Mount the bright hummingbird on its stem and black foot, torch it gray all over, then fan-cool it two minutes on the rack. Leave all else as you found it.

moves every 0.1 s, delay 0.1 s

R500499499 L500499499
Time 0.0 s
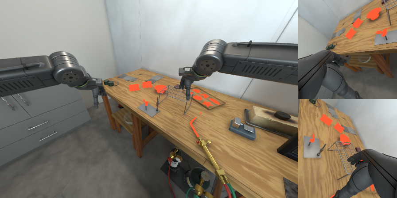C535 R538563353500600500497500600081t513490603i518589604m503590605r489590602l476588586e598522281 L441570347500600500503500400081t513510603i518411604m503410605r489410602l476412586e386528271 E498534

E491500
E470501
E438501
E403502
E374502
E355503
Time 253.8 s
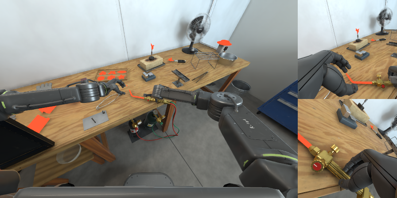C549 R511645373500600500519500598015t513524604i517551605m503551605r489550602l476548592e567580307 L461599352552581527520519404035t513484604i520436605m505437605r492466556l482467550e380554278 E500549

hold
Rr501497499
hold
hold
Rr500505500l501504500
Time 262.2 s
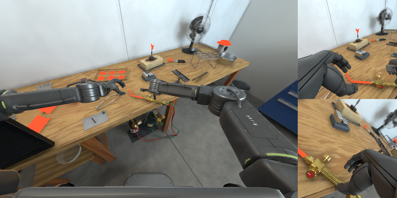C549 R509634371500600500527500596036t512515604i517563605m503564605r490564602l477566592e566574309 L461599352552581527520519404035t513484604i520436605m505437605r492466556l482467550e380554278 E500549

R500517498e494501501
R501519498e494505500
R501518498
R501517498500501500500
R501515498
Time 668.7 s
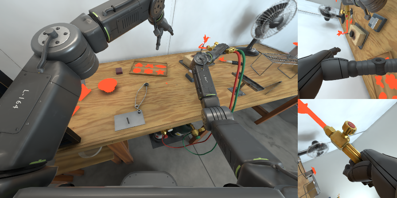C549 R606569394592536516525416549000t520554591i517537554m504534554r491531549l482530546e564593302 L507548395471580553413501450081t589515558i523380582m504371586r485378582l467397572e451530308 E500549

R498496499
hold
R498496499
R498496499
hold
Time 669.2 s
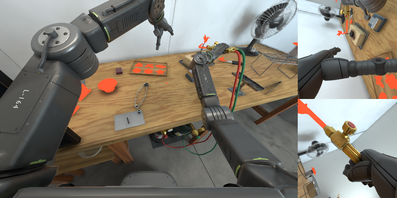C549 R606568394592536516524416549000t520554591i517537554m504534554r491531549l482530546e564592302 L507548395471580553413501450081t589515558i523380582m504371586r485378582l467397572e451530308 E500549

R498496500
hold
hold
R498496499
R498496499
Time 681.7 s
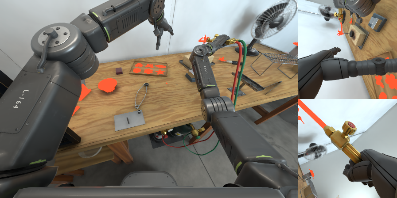C549 R604560399592536516524416549000t520554591i517537554m504534554r491531549l482530546e561583307 L507548395471580553413501450081t589515558i523380582m504371586r485378582l467397572e451530307 E500549

hold
hold
hold
hold
R499497498
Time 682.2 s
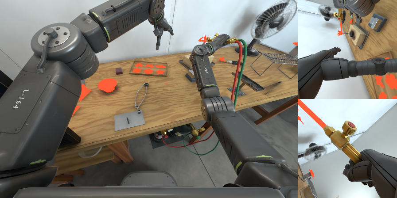C549 R604559399592536516524416549000t520554591i517537554m504534554r491531549l482530546e561583307 L507548395471580553413501450081t589515558i523380582m504371586r485378582l467397572e451530307 E500549

hold
hold
hold
hold
R499498497
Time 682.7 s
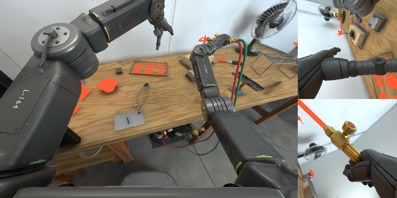C549 R604559399592536516524416549000t520554591i517537554m504534554r491531549l482530546e561583307 L507548395471580553413501450081t589515558i523380582m504371586r485378582l467397572e451530307 E500549

hold
hold
R499498497
R499499496
hold
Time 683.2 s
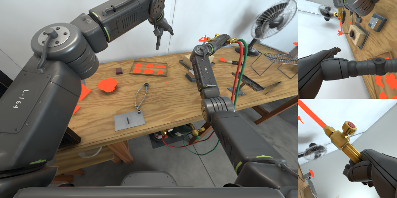C549 R604560399592536516524416549000t520554591i517537554m504534554r491531549l482530546e562583307 L507548395471580553413501450081t589515558i523380582m504371586r485378582l467397572e451530307 E500549

hold
R499499497
R499499497
hold
R499499497
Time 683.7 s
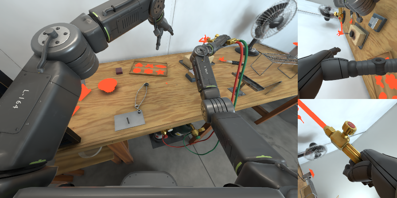C549 R605560398592536516525416549000t520554591i517537554m504534554r491531549l482530546e562584306 L507548395471580553413501450081t589515558i523380582m504371586r485378582l467397572e451530307 E500549

R499498497
hold
hold
hold
hold
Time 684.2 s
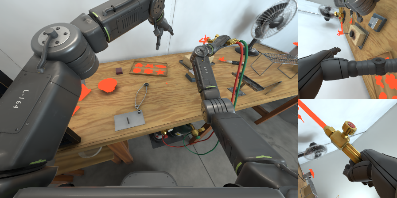C549 R605560398592536516525416549000t520554591i517537554m504534554r491531549l482530546e562585306 L507548395471580553413501450081t589515558i523380582m504371586r485378582l467397572e451530308 E500549

R498498497
hold
R499499497
R499499497
R499499497
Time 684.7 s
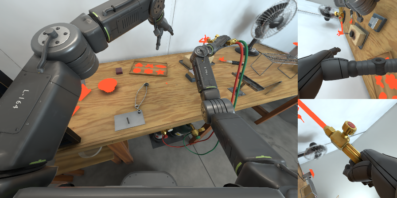C549 R605561398592536516525416549000t520554591i517537554m504534554r491531549l482530546e562585306 L507548395471580553413501450081t589515558i523380582m504371586r485378582l467397572e451530308 E500549

R499499496
hold
hold
R499498497
R499499497
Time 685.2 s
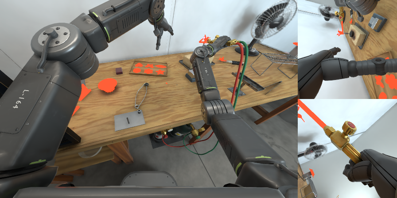C549 R605561397592536516525416549000t520554591i517537554m504534554r491531549l482530546e562586305 L507548395471580553413501450081t589515558i523380582m504371586r485378582l467397572e451530308 E500549

hold
R499499497
hold
R499499497
hold
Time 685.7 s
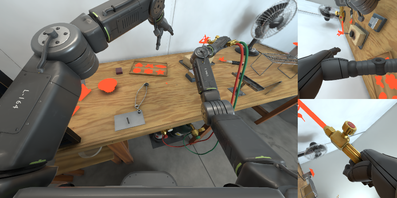C549 R605561397592536516525416549000t520554591i517537554m504534554r491531549l482530546e563587305 L507548395471580553413501450081t589515558i523380582m504371586r485378582l467397572e451530308 E500549

R499499497
R499498497
R499498496
hold
R499499497
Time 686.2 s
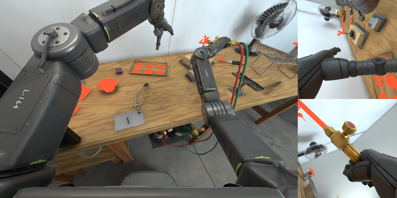C549 R605562396592536516525416549000t520554591i517537554m504534554r491531549l482530546e563587305 L507548395471580553413501450081t589515558i523380582m504371586r485378582l467397572e451530308 E500549

R499499497
hold
R499499497
R499499497
R499499497
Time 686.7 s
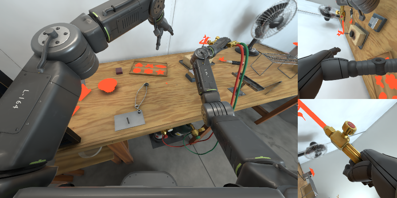C549 R605562396592536516525416549000t520554591i517537554m504534554r491531549l482530546e563588304 L507548395471580553413501450081t589515558i523380582m504371586r485378582l467397572e451530308 E500549

R499499497
R499499497
R499499497
R499499497
hold
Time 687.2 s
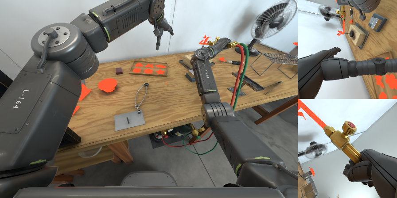C549 R605563396592536516525416549000t520554591i517537554m504534554r491531549l482530546e563589304 L507548395471580553413501450081t589515558i523380582m504371586r485378582l467397572e451530308 E500549

R499499498
R499499498
R499499497
R499499497
hold
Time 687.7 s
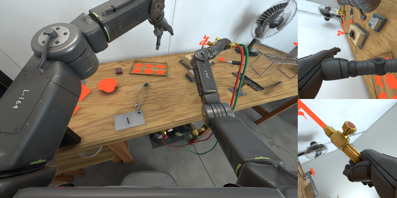C549 R606563395592536516525416549000t520554591i517537554m504534554r491531549l482530546e563589304 L507548395471580553413501450081t589515558i523380582m504371586r485378582l467397572e451530308 E500549

R499499497
hold
hold
R499499497
hold
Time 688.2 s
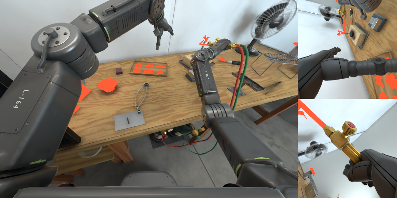C549 R606564395592536516525416549000t520554591i517537554m504534554r491531549l482530546e564590303 L507548395471580553413501450081t589515558i523380582m504371586r485378582l467397572e451530308 E500549

hold
hold
hold
hold
hold
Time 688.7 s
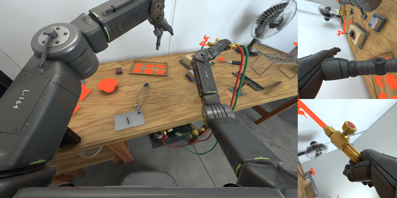C549 R606564395592536516525416549000t520554591i517537554m504534554r491531549l482530546e564590303 L507548395471580553413501450081t589515558i523380582m504371586r485378582l467397572e451530308 E500549

R498499498
R499499497
hold
R499499497
hold
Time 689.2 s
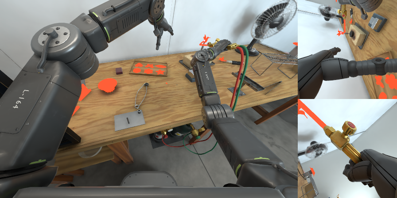C549 R606564394592536516525416549000t520554591i517537554m504534554r491531549l482530546e564591303 L507548395471580553413501450081t589515558i523380582m504371586r485378582l467397572e451530308 E500549

R499499497
hold
R499499497
hold
R499499497
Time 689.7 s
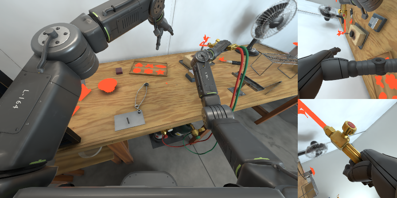C549 R606565394592536516525416549000t520554591i517537554m504534554r491531549l482530546e564591303 L507548395471580553413501450081t589515558i523380582m504371586r485378582l467397572e451530308 E500549

hold
hold
R499498497
R499499497
hold
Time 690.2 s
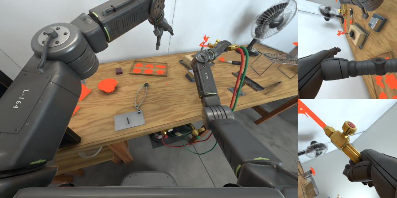C549 R606565394592536516525416549000t520554591i517537554m504534554r491531549l482530546e564592302 L507548395471580553413501450081t589515558i523380582m504371586r485378582l467397572e451530308 E500549

R499499497
hold
R499499497
hold
R499499497
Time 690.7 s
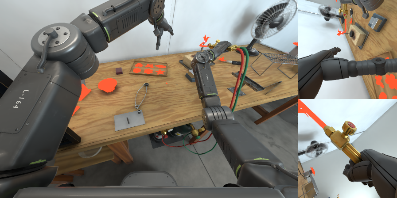C549 R606566393592536516525416549000t520554591i517537554m504534554r491531549l482530546e564592302 L507548395471580553413501450081t589515558i523380582m504371586r485378582l467397572e451530308 E500549

R499498497
R499498497
R499498497
R499499497
R499499497
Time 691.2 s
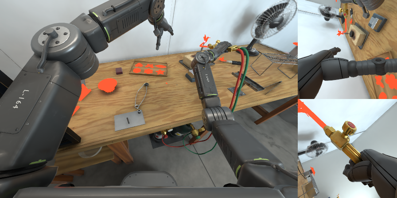C549 R606566393592536516525416549000t520554591i517537554m504534554r491531549l482530546e565593302 L507548395471580553413501450081t589515558i523380582m504371586r485378582l467397572e451530308 E500549

R499499497
R499498497
R499498497
R499498497
R499499497
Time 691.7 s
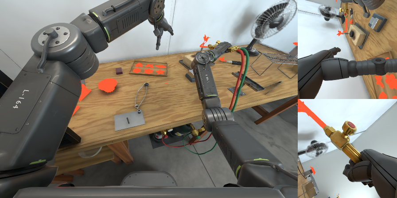C549 R607566392592536516525416549000t520554591i517537554m504534554r491531549l482530546e565594301 L507548395471580553413501450081t589515558i523380582m504371586r485378582l467397572e451530308 E500549

R499499497
R499499497
R499498497
R499498497
R499498497
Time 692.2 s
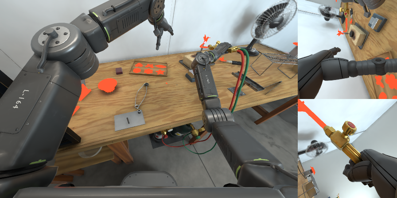C549 R607567392592536516525416549000t520554591i517537554m504534554r491531549l482530546e565594301 L507548395471580553413501450081t589515558i523380582m504371586r485378582l467397572e451530308 E500549

R499499497
hold
hold
R499498498
hold
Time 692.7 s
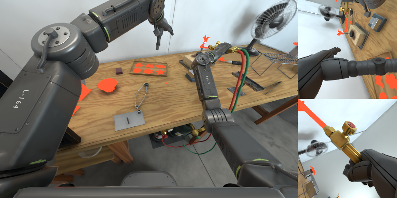C549 R607567391592536516525416549000t520554591i517537554m504534554r491531549l482530546e565595300 L507548395471580553413501450081t589515558i523380582m504371586r485378582l467397572e451530308 E500549

hold
R499497498
hold
R499496498
hold
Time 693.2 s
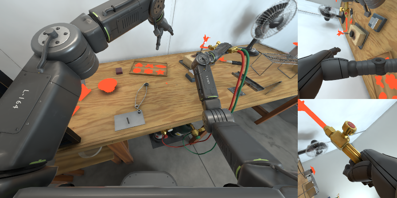C549 R607567391592536516525416549000t520554591i517537554m504534554r491531549l482530546e565595300 L507548395471580553413501450081t589515558i523380582m504371586r485378582l467397572e451530308 E500549

R498496498
R498496498
R498496498
R499496498
R499495498
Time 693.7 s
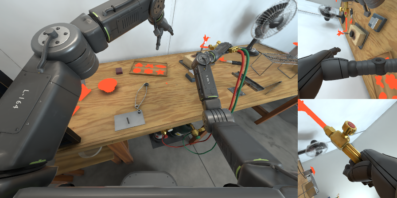C549 R607566391592536516525416549000t520554591i517537554m504534554r491531549l482530546e565595300 L507548395471580553413501450081t589515558i523380582m504371586r485378582l467397572e451530308 E500549

hold
hold
R498496498
R498496498
hold
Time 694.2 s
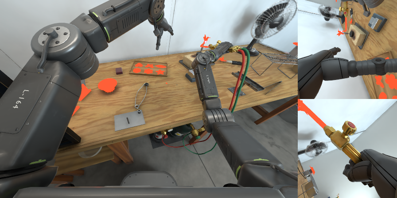C549 R607566391592536516525416549000t520554591i517537554m504534554r491531549l482530546e565594301 L507548395471580553413501450081t589515558i523380582m504371586r485378582l467397572e451530308 E500549

R499496498
R499496498
R499495498
hold
hold
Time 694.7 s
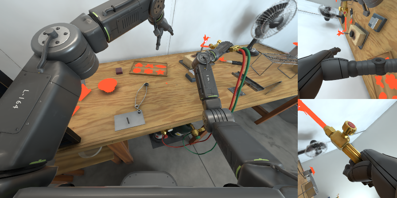C549 R607565391592536516525416549000t520554591i517537554m504534554r491531549l482530546e565594301 L507548395471580553413501450081t589515558i523380582m504371586r485378582l467397572e451530308 E500549

R498496498
R499496498
R499495498
hold
hold
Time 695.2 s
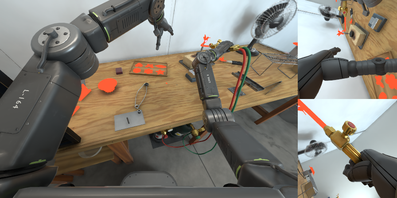C549 R607564391592536516525416549000t520554591i517537554m504534554r491531549l482530546e565594301 L507548395471580553413501450081t589515558i523380582m504371586r485378582l467397572e451530308 E500549

R498496498
hold
R498496499
R498496499
hold
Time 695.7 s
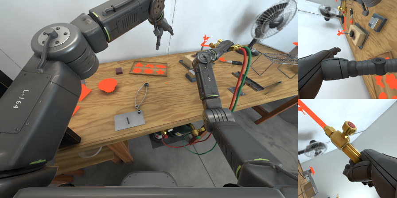C549 R607564391592536516525416549000t520554591i517537554m504534554r491531549l482530546e565594301 L507548395471580553413501450081t589515558i523380582m504371586r485378582l467397572e451530308 E500549

R499496499
R499496499
R499495499
hold
hold
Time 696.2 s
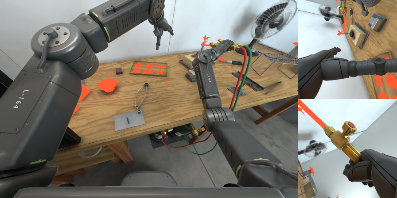C549 R607563391592536516525416549000t520554591i517537554m504534554r491531549l482530546e565593301 L507548395471580553413501450081t589515558i523380582m504371586r485378582l467397572e451530308 E500549

R498496498
hold
R498497498
hold
hold
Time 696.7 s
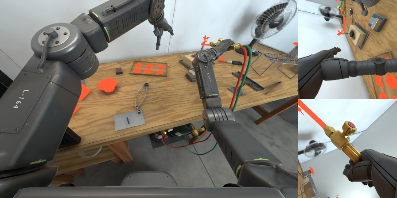C549 R607563391592536516525416549000t520554591i517537554m504534554r491531549l482530546e565593301 L507548395471580553413501450081t589515558i523380582m504371586r485378582l467397572e451530308 E500549

R498497499
hold
R498496499
hold
R499496499
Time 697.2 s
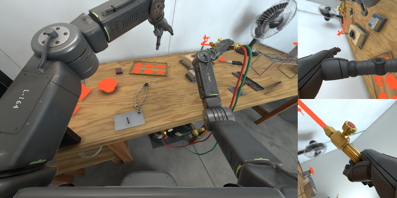C549 R607563391592536516524416549000t520554591i517537554m504534554r491531549l482530546e565593301 L507548395471580553413501450081t589515558i523380582m504371586r485378582l467397572e451530308 E500549

R499496499
hold
R498496499
R498496499
hold
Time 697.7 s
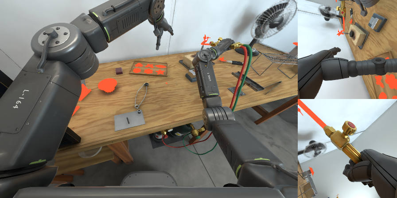C549 R607562392592536516525416549000t520554591i517537554m504534554r491531549l482530546e565593302 L507548395471580553413501450081t589515558i523380582m504371586r485378582l467397572e451530308 E500549

R498496499
hold
R498496499
hold
hold
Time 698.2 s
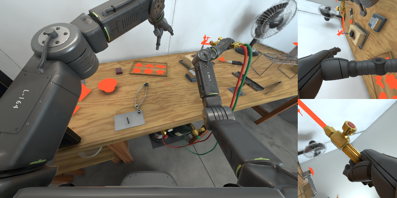C549 R607561392592536516525416549000t520554591i517537554m504534554r491531549l482530546e565592302 L507548395471580553413501450081t589515558i523380582m504371586r485378582l467397572e451530308 E500549

hold
R499496498
hold
hold
hold
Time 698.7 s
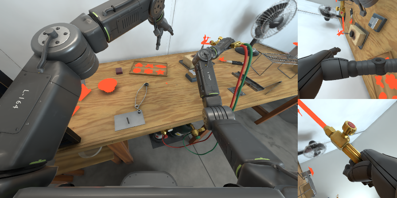C549 R607561392592536516524416549000t520554591i517537554m504534554r491531549l482530546e565592302 L507548395471580553413501450081t589515558i523380582m504371586r485378582l467397572e451530308 E500549

R499497498
R499497497
hold
R499497497
R499497497
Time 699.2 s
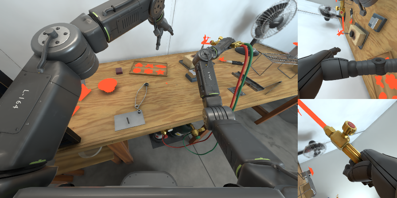C549 R607561391592536516524416549000t520554591i517537554m504534554r491531549l482530546e565592302 L507548395471580553413501450081t589515558i523380582m504371586r485378582l467397572e451530308 E500549

R499497497
hold
R499497497
R499497496
hold
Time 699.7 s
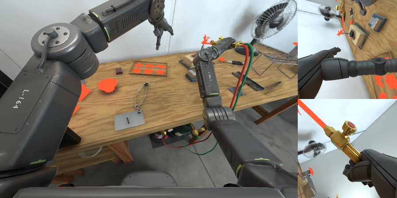C549 R607561391592536516524416549000t520554591i517537554m504534554r491531549l482530546e565592302 L507548395471580553413501450081t589515558i523380582m504371586r485378582l467397572e451530308 E500549

hold
R499498497
hold
hold
hold
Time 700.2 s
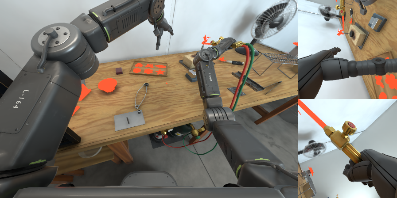C549 R607561390592536516525416549000t520554591i517537554m504534554r491531549l482530546e566593301 L507548395471580553413501450081t589515558i523380582m504371586r485378582l467397572e451530308 E500549

R499497498
R499497497
hold
R499497497
R499497497
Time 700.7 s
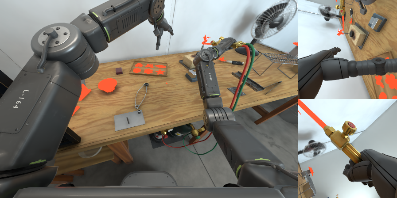C549 R607561390592536516525416549000t520554591i517537554m504534554r491531549l482530546e566593301 L507548395471580553413501450081t589515558i523380582m504371586r485378582l467397572e451530308 E500549

R499497497
R499497497
R499497497
R499497497
R499498496
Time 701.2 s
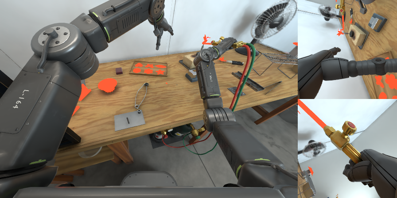C549 R608560390592536516525416549000t520554591i517537554m504534554r491531549l482530546e566594301 L507548395471580553413501450081t589515558i523380582m504371586r485378582l467397572e451530308 E500549

hold
hold
R499497497
R499497497
R499497497
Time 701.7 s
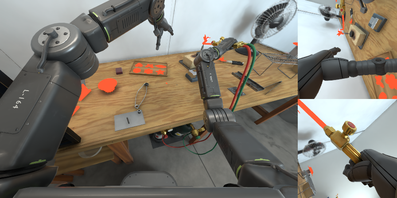C549 R608560389592536516525416549000t520554591i517537554m504534554r491531549l482530546e566594301 L507548395471580553413501450081t589515558i523380582m504371586r485378582l467397572e451530308 E500549

R499497497
R499497497
R499497496
hold
hold
